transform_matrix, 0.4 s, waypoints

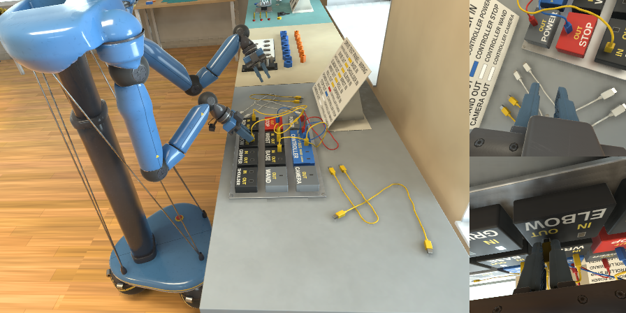R 453 -126 65, 62 -23 -75, 35 94 0, 12. L 620 140 180, 27 -53 -80, -91 13 -40, 25. Base. Camera 153 -1199 807, 17 78 -60, 96 -27 -9
right matrix: -0.703 0.345 0.622 0.453 0.256 0.938 -0.232 -0.126 -0.663 -0.004 -0.748 0.065; gripper: 0.012
left matrix: -0.311 -0.910 0.274 0.620 -0.836 0.125 -0.535 0.140 0.452 -0.395 -0.799 0.180; gripper: 0.025
base: 0.000 0.000 0.000

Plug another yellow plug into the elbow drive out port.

right matrix: -0.711 0.345 0.612 0.453 0.258 0.939 -0.229 -0.126 -0.654 -0.005 -0.757 0.058; gripper: 0.000
left matrix: -0.311 -0.910 0.273 0.620 -0.836 0.125 -0.535 0.140 0.453 -0.395 -0.799 0.180
